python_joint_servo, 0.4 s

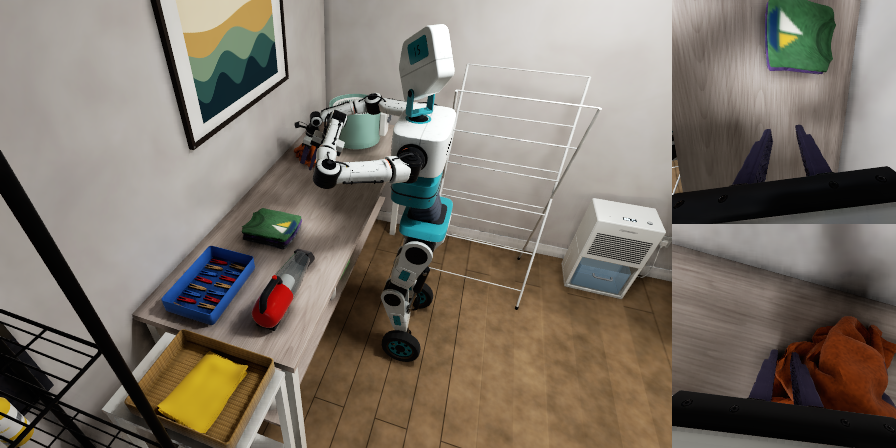R joints 87 22 -109 47 95 -57 19, 695 -229 21, 31 3 -95, 13 -99 1, 22. L joints 98 43 -79 121 83 -97 -2, 450 150 227, 37 0 -93, 91 18 37, 40. Torso joints 400. Base. Camera -153 1513 1111, 28 -73 -62, -94 -35 0
right.servo_j([1.526, 0.383, -1.897, 0.828, 1.665, -0.996, 0.338])
right.gripper.move(0.022)
left.servo_j([1.717, 0.743, -1.372, 2.117, 1.442, -1.692, -0.037])
left.gripper.move(0.040)
torso.move(0.400)
base.move(0.000, 0.000, 0.000)

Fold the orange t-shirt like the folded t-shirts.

right.servo_j([1.518, 0.388, -1.890, 0.814, 1.670, -0.994, 0.318])
right.gripper.move(0.011)
left.servo_j([1.717, 0.742, -1.373, 2.115, 1.442, -1.693, -0.037])
